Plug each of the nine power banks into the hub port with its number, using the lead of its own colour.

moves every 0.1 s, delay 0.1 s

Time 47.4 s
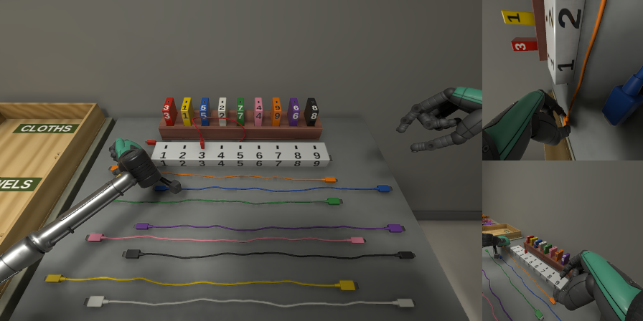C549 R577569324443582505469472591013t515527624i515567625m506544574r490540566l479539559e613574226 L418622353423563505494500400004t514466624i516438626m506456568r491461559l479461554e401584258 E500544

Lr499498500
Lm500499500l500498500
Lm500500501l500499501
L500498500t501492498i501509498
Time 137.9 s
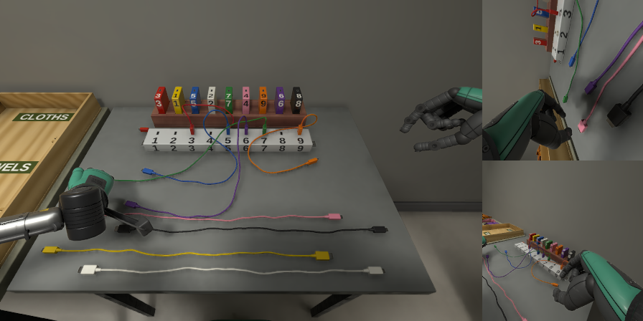C549 R578568324442582505469472591013t515527624i515566625m506544574r490541566l479539559e627526219 L414617320429570504495500400011t515472624i515435625m506456574r490460566l479461560e378552255 E500544

L499509497500498507500
L499504499500499503500
L500501499500500501500
L500500500
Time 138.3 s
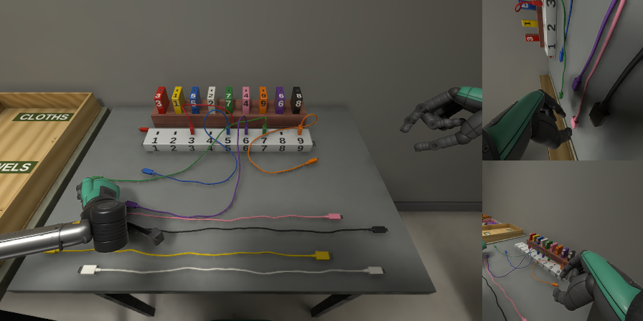C549 R578568324442582505469472591013t515527624i515566625m506544574r490541566l479539559e627526219 L414620319423563502497500400011t515472624i515435625m506456574r490460566l479461560e380555257 E500544

hold
hold
L500503499
L500507498
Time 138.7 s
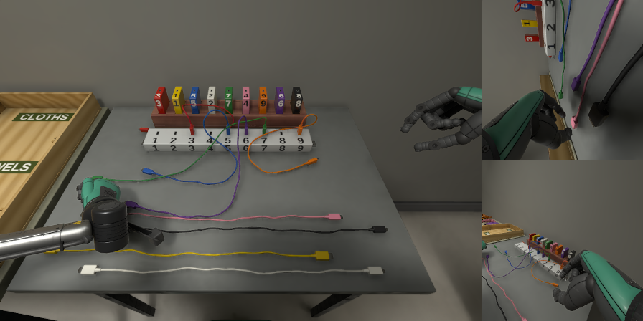C549 R578568324442582505469472591013t515527624i515566625m506544574r490541566l479539559e627526219 L414620319422563502497500400011t515472624i515435625m506456574r490460566l479461560e380555257 E500544

L500510498
L500509499
L500509500
L500508500
